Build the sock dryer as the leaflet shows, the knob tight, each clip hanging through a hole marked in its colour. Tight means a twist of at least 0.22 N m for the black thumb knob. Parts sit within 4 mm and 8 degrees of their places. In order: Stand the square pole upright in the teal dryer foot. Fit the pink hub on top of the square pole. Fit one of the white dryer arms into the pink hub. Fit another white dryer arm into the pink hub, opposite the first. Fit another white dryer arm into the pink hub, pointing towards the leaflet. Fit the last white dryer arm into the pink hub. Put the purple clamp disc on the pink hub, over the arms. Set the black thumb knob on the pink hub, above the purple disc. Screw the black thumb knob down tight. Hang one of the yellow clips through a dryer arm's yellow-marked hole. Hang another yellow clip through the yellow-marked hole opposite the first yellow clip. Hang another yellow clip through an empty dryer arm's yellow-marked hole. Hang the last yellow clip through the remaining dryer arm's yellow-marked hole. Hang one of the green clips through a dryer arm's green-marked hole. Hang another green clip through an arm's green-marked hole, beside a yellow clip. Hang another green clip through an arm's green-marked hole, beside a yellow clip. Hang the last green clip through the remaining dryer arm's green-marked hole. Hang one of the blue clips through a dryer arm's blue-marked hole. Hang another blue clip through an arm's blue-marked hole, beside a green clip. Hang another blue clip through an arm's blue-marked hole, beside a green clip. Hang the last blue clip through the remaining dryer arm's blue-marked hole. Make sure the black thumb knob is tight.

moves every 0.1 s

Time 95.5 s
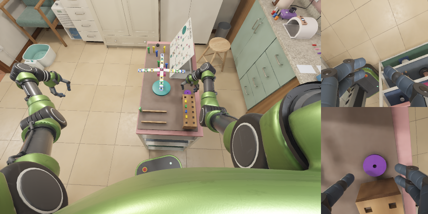C564 R554714393500600500598500482071t500455646i512544647m488543647e559641305 L348681365502600493556505583031t500525645i512476647m488476647e394617289

hold
R500499500
hold
hold
R500499499
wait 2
R500508499500499500500
R501516499
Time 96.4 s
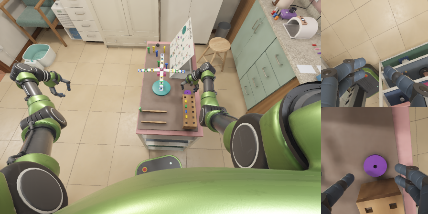C564 R554715393500600500598500482071t500455646i512544647m488543647e559641306 L348681365502600493556505583031t500525645i512476647m488476647e394617289

R501521499
R501521499500499500500
R501519499
R501517498t500504500i500496500m500496500
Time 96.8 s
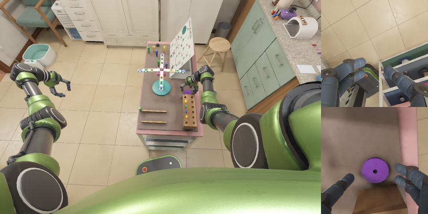C564 R554721393500600500599500483071t500455646i512544647m488543647e559639308 L348681365502600493556505583031t500525645i512476647m488476647e394617289

R501511499i500495500m500495500
R501506499t500505500
R500503499t500505500i500495500m500495500
Rt500505500i500495500m500495500
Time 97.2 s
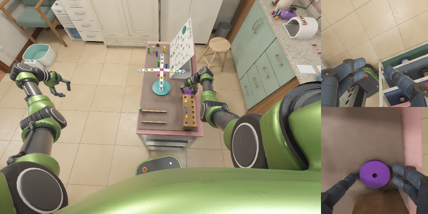C564 R554725393500600500599500483062t500460646i512539647m488539647e560638310 L348681365502600493556505583031t500525645i512476647m488476647e394617289

R500501499t500505500i500495500m500495500
R500501499t500505500i500495500m500495500
Rt500505500i500495500m500495500
R500501498t500505500i500495500m500495500
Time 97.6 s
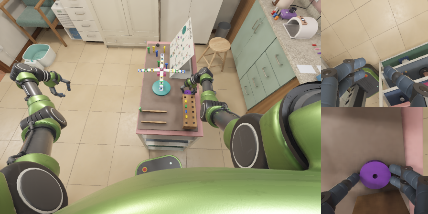C564 R554725393500600500599500483050t500466646i512533647m488533647e560638310 L348681365502600493556505583031t500525645i512476647m488476647e394617289

Rt500506500i500495500m500495500
R501500498501501500500t500500499i500498500m500499500
R501500499501502500500t500507498i500495499m500495499
R501499499t500513497i500490498m500490498
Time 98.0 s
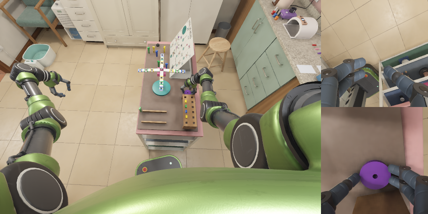C564 R554726393500600500598500483048t500467645i512531647m488532647e560638309 L348681365502600493556505583031t500525645i512476647m488476647e394617289

R500493499t500518495i500487497m500487497
R500487499m500487497
R500482499t500517496i500487497m500485497
R500482498t500514496i500489497m500487497
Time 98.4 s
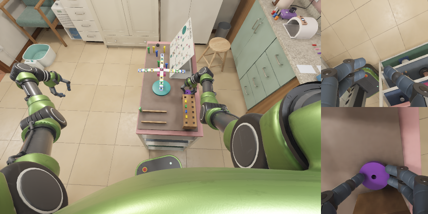C564 R554724393500600501598500482037t500474644i512527646m488529646e559639308 L348681365502600493556505583031t500525645i512476647m488476647e394617289

R501486499
R501492498t500515496i500490498
R501496499
hold
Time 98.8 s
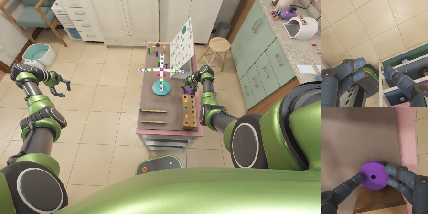C564 R554720393500600501598500482037t500473644i512526646m488528646e559640306 L348681365502600493556505583031t500525645i512476647m488476647e394617289

hold
hold
R500503499
R500507499
R500511499
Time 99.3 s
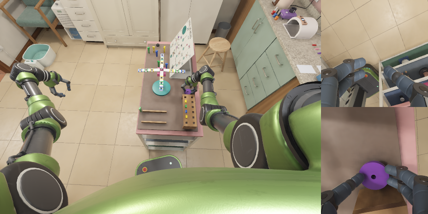C564 R554720393500600500598500482037t500473644i512526646m488528646e559640307 L348681365502600493556505583031t500525645i512476647m488476647e394617289

R501512499t500511497i500493499m500491499
R501509499t500504499i500497499m500497499
Rt500499500i500501500m500501500
Rt500498500i500502500m500502500
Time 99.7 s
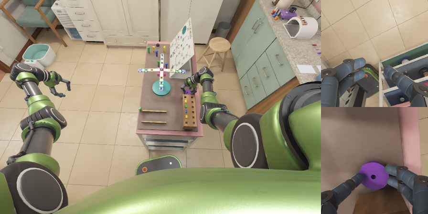C564 R554724393500600501598500482038t500473645i512526646m488529646e559639308 L348681365502600493556505583031t500525645i512476647m488476647e394617289

Rt500496500i500504500m500504500
Rt500495500i500505500m500505500
Rt500488500i500513500m500511500
Rt500489500
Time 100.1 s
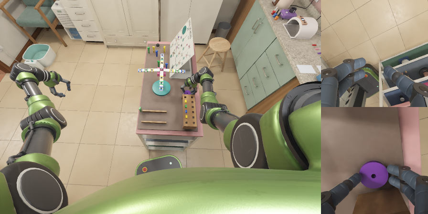C564 R554724393500600501598500482049t500467645i512532646m488534646e559639308 L348681365502600493556505583031t500525645i512476647m488476647e394617289

Rt500491501
hold
hold
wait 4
R500499498
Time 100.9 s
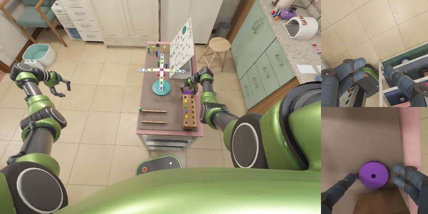C564 R554724393500600501598500482065t500458646i512540646m488541646e559639308 L348681365502600493556505583031t500525645i512476647m488476647e394617289

hold
hold
hold
R500500498
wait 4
R501499498
hold
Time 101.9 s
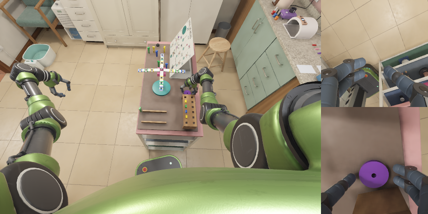C564 R554724392500600501598500482065t500458646i512540646m488541646e559639308 L348681365502600493556505583031t500525645i512476647m488476647e394617289

hold
hold
R499503498499500500500
R498506498t500504500i500496501m500496501
R498506498t500505500i500495501m500495501
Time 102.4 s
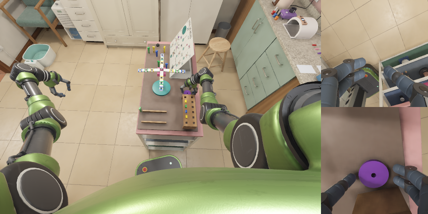C564 R554725392500600500598500482064t500459646i512540646m488540646e559639308 L348681365502600493556505583031t500525645i512476647m488476647e394617289

Rt500505500
R500501499t500505500i500495500m500495500
Rt500505500i500495500m500495500
Rt500505500i500495500m500495500
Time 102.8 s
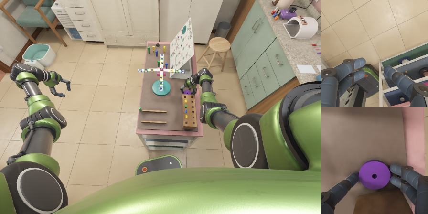C564 R554726392500600499598500482053t500465646i512535647m488534647e559639309 L348681365502600493556505583031t500525645i512476647m488476647e394617289

Rt500505500i500495500m500495500
R500499499500499500500t500502500i500494500m500494500
Rt500501500i500499500m500499500
Rt500507499i500495499m500495499
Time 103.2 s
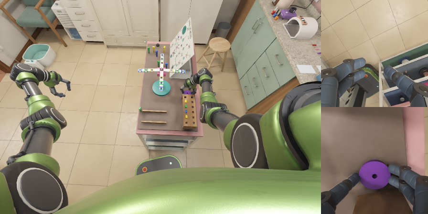C564 R554726392500600499598500482048t500466646i512532647m488531647e559639309 L348681365502600493556505583031t500525645i512476647m488476647e394617289

Rt500514497i500491498m500491498
R501500499t500519495i500487497m500487497
Rt500517495m500486497
Rt500517495i500486497m500485496
hold
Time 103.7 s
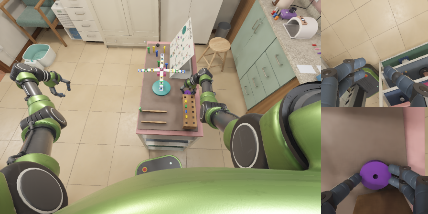C564 R554726392500600499598500483045t500469645i512532647m488531647e559638309 L348681365502600493556505583031t500525645i512476647m488476647e394617289

R501500499500501500500
hold
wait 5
R500499499
R500493499
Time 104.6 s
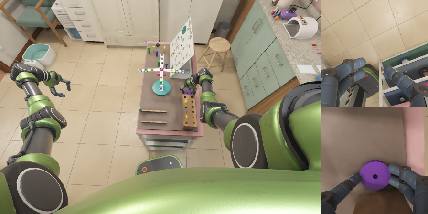C564 R554726392500600499598499482045t500469645i512531647m488531647e559638309 L348681365502600493556505583031t500525645i512476647m488476647e394617289

R500487499
R501482499
R501481498
R501486498
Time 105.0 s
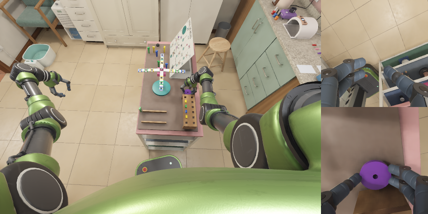C564 R554722392500600499598500482045t500469645i512531647m488531647e559640307 L348681365502600493556505583031t500525645i512476647m488476647e394617289

R500491498500499500500
hold
hold
hold
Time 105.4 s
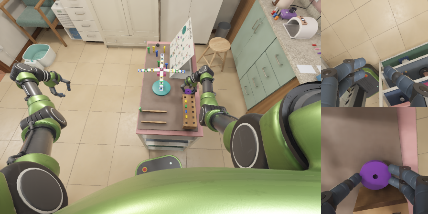C564 R554720392500600499598500482045t500469645i512531647m488531647e559640306 L348681365502600493556505583031t500525645i512476647m488476647e394617289

R509484505501501501500
R518467510502501503500
R525449514502502504500
R526439514502501504500
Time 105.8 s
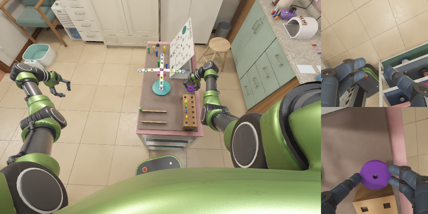C564 R557712394498600501598502481045t500469645i512531647m488531647e561640306 L348681365502600493556505583031t500525645i512476647m488476647e394617289

R522433513
R516430512501500502500
R505428510500499502500
R493428510499498501500
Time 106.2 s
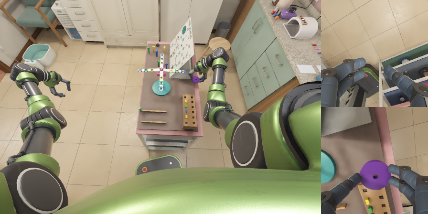C564 R563691399495600502598505481045t500469645i512531647m488531647e563638309 L348681365502600493556505583031t500525645i512476647m488476647e394617289

R478433508499497500500
R465438508499496500500
R453447507499495499500
R444454507499495499500
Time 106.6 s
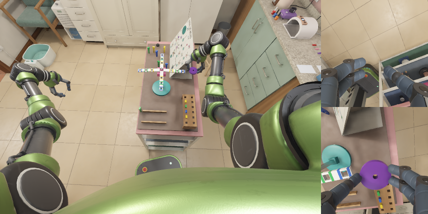C564 R554670402495600501599505485045t500469645i512531647m488531647e561634314 L348681365502600493556505583031t500525645i512476647m488476647e394617289

R437463506499495499500
R433471505499495499500
R430480504499495499500
R428488503499495499500
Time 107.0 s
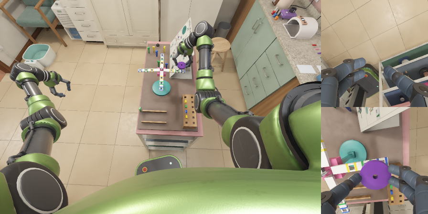C564 R534660404497600500599503490045t500469645i512531647m488531647e552631319 L348681365502600493556505583031t500525645i512476647m488476647e394617289

R427496503500496499500
R428503501500497498500
R435508500500497498500
R445510498500498498500
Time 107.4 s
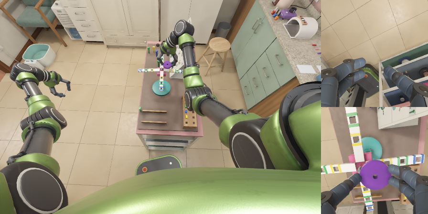C564 R508661405500600499600500495045t500469645i512531647m488531647e542628321 L348681365502600493556505583031t500525645i512476647m488476647e394617289

R465508498
R482504499
hold
hold
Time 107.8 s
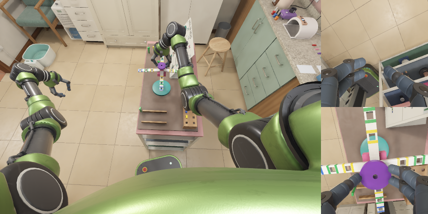C564 R501662405501600499600499495045t500469645i512531647m488531647e537627322 L348681365502600493556505583031t500525645i512476647m488476647e394617289

hold
hold
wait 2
R501501499501499500500
R502504500
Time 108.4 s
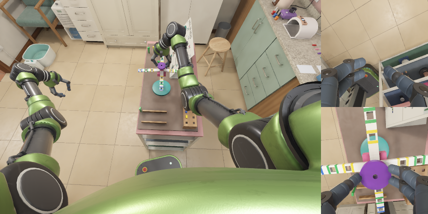C564 R501662405500600499600500496045t500469645i512531647m488531647e537627322 L348681365502600493556505583031t500525645i512476647m488476647e394617289

R502506500
R502506500501499500500
R502506499
R502506499
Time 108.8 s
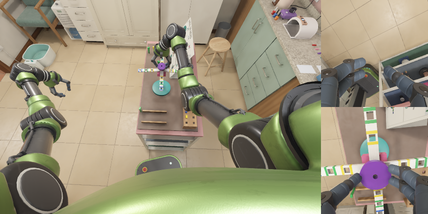C564 R502665405501600500600499497045t500469645i512531647m488531647e537628321 L348681365502600493556505583031t500525645i512476647m488476647e394617289

R501507499
R501507499
R501507499
R501506498
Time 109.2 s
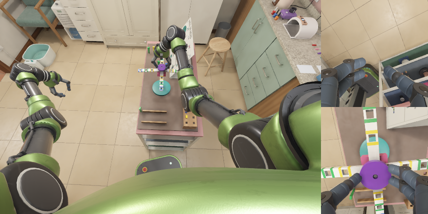C564 R502667405501600501600500497045t500469645i512531647m488531647e538628321 L348681365502600493556505583031t500525645i512476647m488476647e394617289

R502506498500501500500
R502507498
R502507498
R501507498500501500500
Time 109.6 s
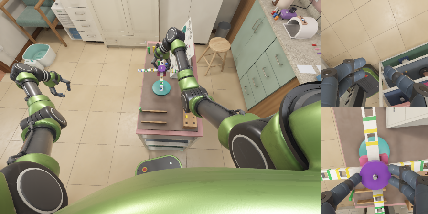C564 R502669405501600500600499496045t500469645i512531647m488531647e538629320 L348681365502600493556505583031t500525645i512476647m488476647e394617289

hold
hold
hold
hold
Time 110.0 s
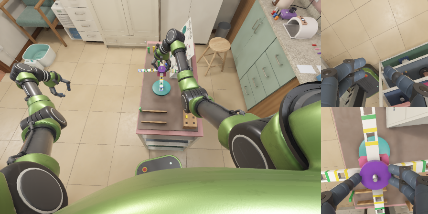C564 R502671405501600500600499495045t500469645i512531647m488531647e538629320 L348681365502600493556505583031t500525645i512476647m488476647e394617289

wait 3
Rt500512497i500490498m500488497
R501498499t500504499i500496499m500496499
Rt500499500i500501500m500501500
R501495499t500498500i500502500m500502500
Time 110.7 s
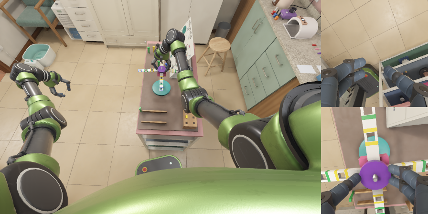C564 R502670405501600500600499495047t500468645i512532647m488532647e538629320 L348681365502600493556505583031t500525645i512476647m488476647e394617289

R502487499t500497500i500503500m500503500
R501475499501499500500t500496500i500504500m500504500
R501461498503496499500t500491500i500508500m500508500
R499451497506493498500t500493500
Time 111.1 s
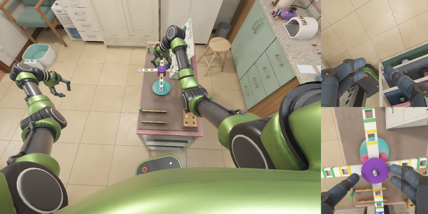C564 R502664405501600501600499497056t500463645i512536647m488536647e537628320 L348681365502600493556505583031t500525645i512476647m488476647e394617289

R499448496508491498500
R499452496508491498500i500502500m500502500
R500466497506493498500
hold
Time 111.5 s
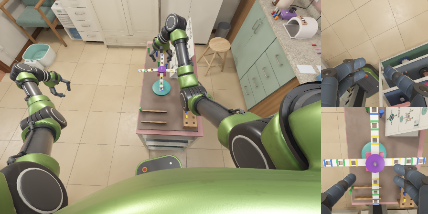C564 R501649404503599510600497506065t500458645i512541647m488541647e536627322 L348681365502600493556505583031t500525645i512476647m488476647e394617289

hold
hold
hold
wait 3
R502499498
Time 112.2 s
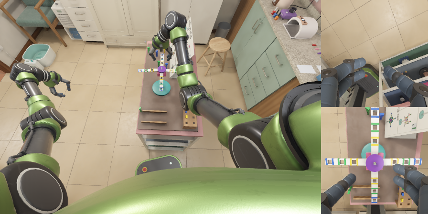C564 R501648404503599511600496507065t500458645i512541647m488541647e536627322 L348681365502600493556505583031t500525645i512476647m488476647e394617289

hold
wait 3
B500502498
B500507493
B501512488
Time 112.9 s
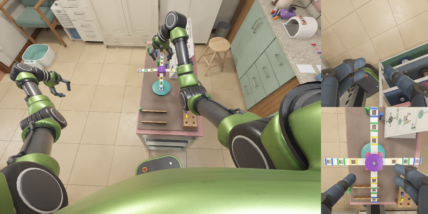C564 R501648404503599511600496507065t500458645i512541647m488541647e535627322 L348681365502600493556505583031t500525645i512476647m488476647e394617289

B502517483
B502522478
B502527473
B503532468
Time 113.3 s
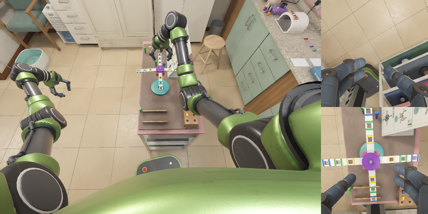C564 R501648404503599511600496507065t500458645i512541647m488541647e535627322 L348681365502600493556505583031t500525645i512476647m488476647e394617289

B504536464
B504540459
B504544455
B505548451
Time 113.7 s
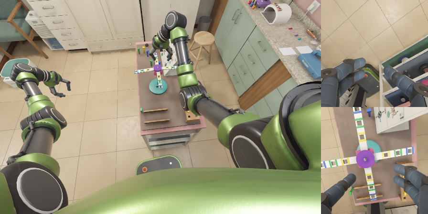C564 R501648404503599511600496507065t500458645i512541647m488541647e535627322 L348681365502600493556505583031t500525645i512476647m488476647e394617289

B506552448
B507555445
R500500500 B507559441
B508561438
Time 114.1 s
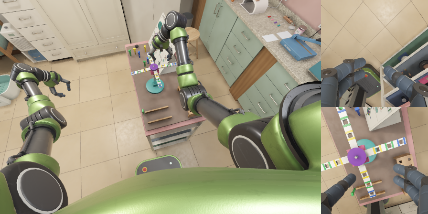C564 R501648404503599511600496507065t500458645i512541647m488541647e536627322 L348681365502600493556505583031t500525645i512476647m488476647e394617289

B508564435
B508565434
B508567432
B509569430
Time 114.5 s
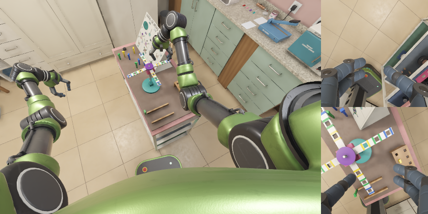C564 R501648404503599511600496507065t500458645i512541647m488541647e536627322 L348681365502600493556505583031t500525645i512476647m488476647e394617289

B510570429
B510571428
B509571428
B509571427
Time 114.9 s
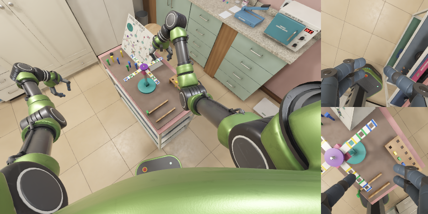C564 R501648404503599511600496507065t500458645i512541647m488541647e536627322 L348681365502600493556505583031t500525645i512476647m488476647e394617290

B509571428
B510570429
B509569430
B509568431
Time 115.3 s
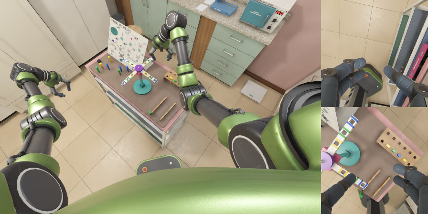C564 R501648404503599511600496507065t500458645i512541647m488541647e536627323 L348681365502600493556505583031t500525645i512476647m488476647e394617290

B508566433
B508564435
B508561438
B507559441
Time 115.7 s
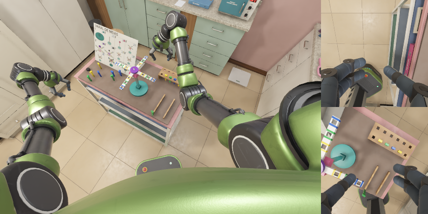C564 R501648404503599511600496507065t500458645i512541647m488541647e535627321 L348681365502600493556505583031t500525645i512476647m488476647e393617291

B506555444
B506552447
B506549450
B505545454
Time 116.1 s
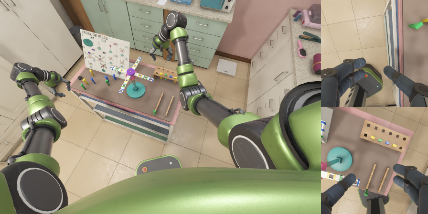C564 R502648404503599511600496507065t500458645i512541647m488541647e536627321 L348681365502600493556505583031t500525645i512476647m488476647e393617291

B504541459
B504536464
B503532468
B502527472
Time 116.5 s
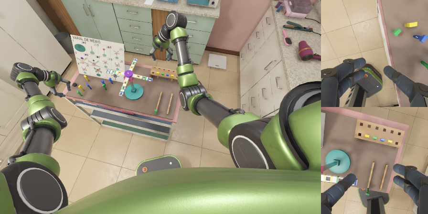C564 R502648404503599511600496507065t500458645i512541647m488541647e537627322 L348681365502600493556505583031t500525645i512476647m488476647e395617289

B502523477
B502518482
B501513487
B500507492
